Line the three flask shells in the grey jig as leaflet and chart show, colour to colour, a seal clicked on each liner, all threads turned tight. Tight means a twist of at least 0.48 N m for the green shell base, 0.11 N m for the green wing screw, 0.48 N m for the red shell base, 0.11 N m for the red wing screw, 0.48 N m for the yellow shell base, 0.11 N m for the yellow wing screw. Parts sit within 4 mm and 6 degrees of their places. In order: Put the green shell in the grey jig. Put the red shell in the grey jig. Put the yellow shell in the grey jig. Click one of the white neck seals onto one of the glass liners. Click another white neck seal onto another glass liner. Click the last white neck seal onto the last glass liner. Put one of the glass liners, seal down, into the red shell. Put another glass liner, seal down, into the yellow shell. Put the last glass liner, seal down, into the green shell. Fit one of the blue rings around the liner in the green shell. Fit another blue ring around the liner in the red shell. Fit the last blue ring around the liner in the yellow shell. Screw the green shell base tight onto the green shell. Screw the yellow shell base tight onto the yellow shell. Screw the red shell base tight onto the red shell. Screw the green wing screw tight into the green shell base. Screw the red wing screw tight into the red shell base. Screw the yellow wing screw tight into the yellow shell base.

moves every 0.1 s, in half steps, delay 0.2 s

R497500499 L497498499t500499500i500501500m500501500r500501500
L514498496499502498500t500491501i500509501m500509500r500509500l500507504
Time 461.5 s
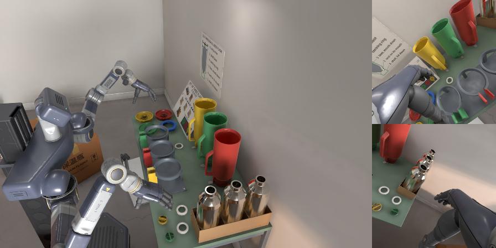C535 R474697403500600500599500517096t515488623i521606624m504606625r487607622l472604602e414696348 L441689578500600500401500483096t515512623i521394624m504394625r487393622l472396602e362692593

L538496489500504496500t500489501i500513501m500512500r500512500l500509505
L565494484499508491500t500485501i500514501m500512500r500512500l500509504
L589490477500512488500t500487500i500512500m500512500r500512500l501510504e581512496
L602490472499512487500t500487500i500511500m500512500r500512500l501508503e605518489
L606490471499512487500t500487500i500511500m500512500r500512500l500513502e601520482
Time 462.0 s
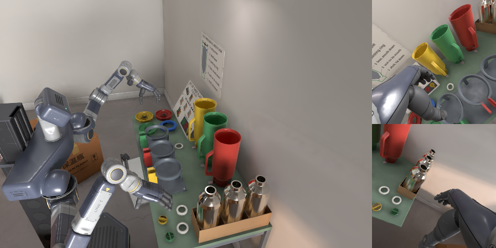C535 R474697403500600500599500517096t515488623i521606624m504606625r487607622l472604602e414696348 L452688576504600499401504488075t515498624i521409626m504407625r488406622l472405607e369691593

L604490471501512486500t500487500i500512500m500512500r500512500l500513500e591518476
R497498499 L604492471501510486500t500490500i500511500m500512500r500512500
L605492470501510486500t500498500i500503500m500501500r500507500l500505499
L605492470501510483500t501483497i500510498m500505499r500505500l500505500e574506463
L604494468501510483500t500498500i500502500m500504500e571504460
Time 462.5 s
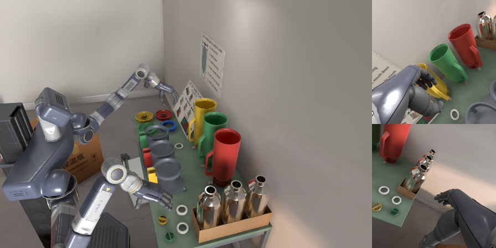C535 R474697403500600500599500517096t515488623i521606624m504606625r487607622l472604602e414696348 L482686568516599497401516499039t515480624i521427626m504425625r488425622l473422609e395695588

L604496468501510483500t500498500i500503500m500502500l500502500e563500458
L603500469501510483500t501486496i500508498m500506499e559498455
L602506467501510483500t500502500i500499500m500501500e556502453
L595516471502508485500e550506454
L580532478502506487500e542514461
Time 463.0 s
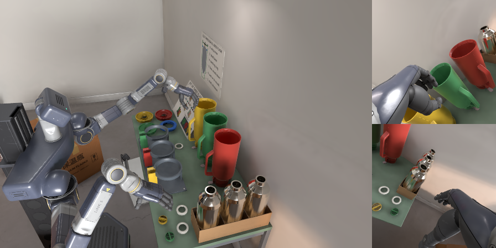C535 R474697402500600500599500517096t515488623i521606624m504606625r487607622l472604602e414696348 L512686559529596495405529509021t516468622i521435624m504430625r488428622l472426609e413695576

L558542484500506493500e529520471
L535548493500506496500
L516536500
L504514502501500497500
L498500501
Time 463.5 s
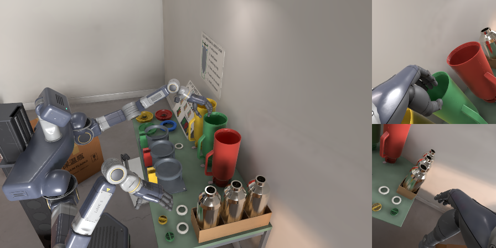C535 R474697402500600500599500517096t515488623i521606624m504606625r487607622l472604602e414696348 L529696553534594494408535515032t515477624i521430625m504429625r488428622l472426609e423699567

hold
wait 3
L496496500
hold
hold
hold
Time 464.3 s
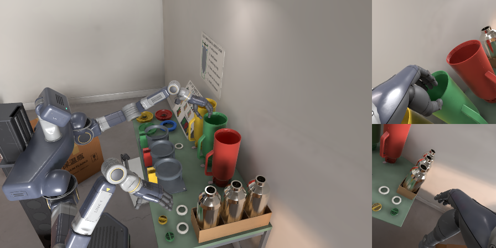C535 R474697402500600500599500517096t515488623i521606624m504606625r487607622l472604602e414696348 L530697554535593494408536515032t515477624i521430625m504429625r488428622l472426609e423700567

L497524502
L496548505
R498498501 L496556505
L496550500
L497530499
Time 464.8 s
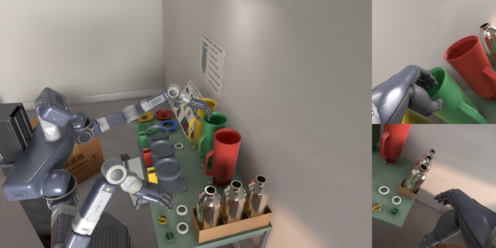C535 R474697402500600500599500517096t515488623i521606624m504606625r487607622l472604602e414696348 L529703554535593494408536515032t515477624i521430625m504429625r488428622l472426609e422704568

hold
L497498499
Lt500497500i500504500m500504500r500504500l500505500
Lm500505500r500505500
Lt500497500i500505500m500505500r500505500l500505500
Lt500497500i500505500m500505500r500505500l500505500
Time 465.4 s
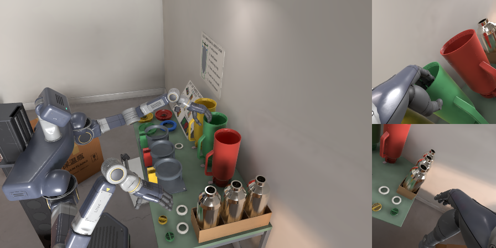C535 R474697402500600500599500517096t515488623i521606624m504606625r487607622l472604602e414696348 L529709554535593494408536515031t515476624i521430625m504430625r488429622l472427609e420709570

Li500504500m500505500r500505500l500505500
Lt500497500i500505500m500505500r500505500l500505500
Lt500497500i500505500m500505500r500505500l500505500
Lt500497500i500505500m500505500r500505500l500505500
Lt499497500i500505500m500505500r500505500l500505500
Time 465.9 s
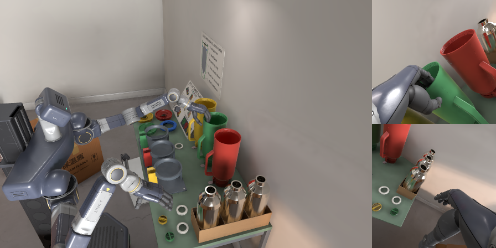C535 R474697402500600500599500517096t515488623i521606624m504606625r487607622l472604602e414696348 L529709554535593494408536515019t515472624i521438625m504438625r488437622l472436609e420709569

Lt499497500i500505500m500505500r500505500l500505500
Lt500496500i500505500m500505500r500505500l500505500
Lt500496501i500506500m500505500r500505500l500505500
Lt500498501i500501500r500504500
Lt501485495i499509496m500503498r500505500l501504500
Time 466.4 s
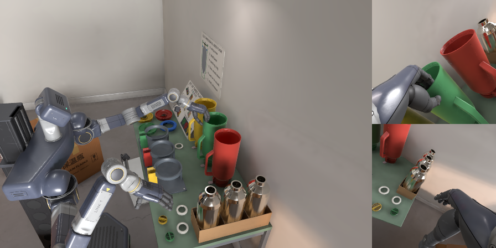C535 R474697402500600500599500517096t515488623i521606624m504606625r487607622l472604602e414696348 L529709554535593494408536515007t515468624i521445626m504446625r488445622l472444609e420709569

Lt504469485i499517491m500506495l501502500
Lt505464481i499520490m501507495l501502499
L497498499499502498500t503467482l500503499
Lt501466482i494521490m501505498r500502500
Lt501469484m500507497
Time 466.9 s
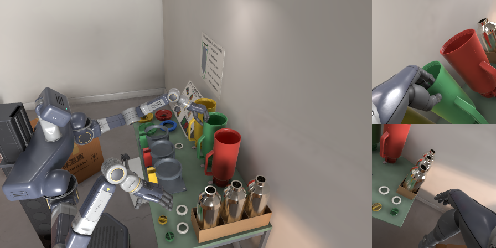C535 R474697402500600500599500517096t515488623i521606624m504606625r487607622l472604602e414696348 L529709554535594494408535515000t518464624i525447625m504452622r488451622l474446610e420709569

Lt500470485i500523489
hold
hold
hold
Lt499469484i499521490l500503499
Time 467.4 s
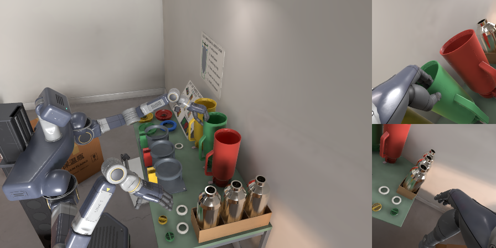C535 R474697402500600500599500517096t515488623i521606624m504606625r487607622l472604602e414696348 L529709554535593494408536516000t518462623i521447625m505452623r487453622l473448609e420710569

L498496501
hold
hold
L497496499
Lt498469484
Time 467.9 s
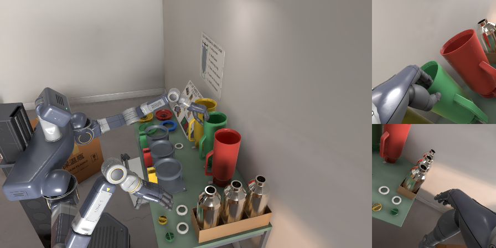C535 R474697402500600500599500517096t515488623i521606624m504606625r487607622l472604602e414696348 L529709554535593494408536516000t518462623i520447625m505453623r488453622l473449609e420709569

L497480499
L497454499e507464496
L481438500501504497500
L451438504500510493500t498467483i499523489
L425442510499516491500t498464480i499525487m500508496
